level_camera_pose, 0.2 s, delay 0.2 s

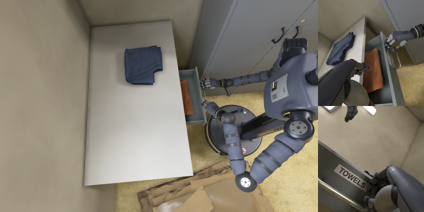R 315 1288 600, -87 47 -11, -47 -88 -5, 15, tips 15 32 124, 21 62 126, 4 62 126, -13 63 122, -28 65 109. L 312 1122 356, -5 100 2, 41 4 -91, 96, tips 15 12 123, 21 -106 124, 4 -106 125, -12 -107 122, -28 -104 102. Base. Camera 2025, -2 94 33, 100 2 0
R579822400413547489453412495015t500500500i500500500m500500500r500500500l500500500 L578781339495600502541504409096t500500500i500500500m500500500r500500500l500500500 B500500500

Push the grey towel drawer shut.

R577821400412547489453412494023t500500501i500508501m500507502
